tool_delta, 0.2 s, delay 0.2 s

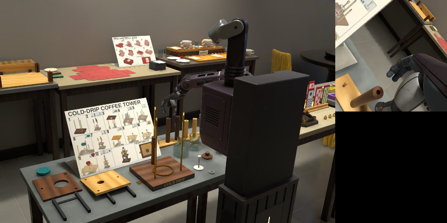R 27 597 1700, 0 100 0, -81 0 58, 47, tips 13 9 104, 20 68 105, 6 69 105, -8 34 55, -18 33 50. Base. Camera 777, 1 33 94, 100 -3 0

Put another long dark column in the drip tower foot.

R501501527500500500489t500506500i500495500m500495500r500500500l500500500 B500500500
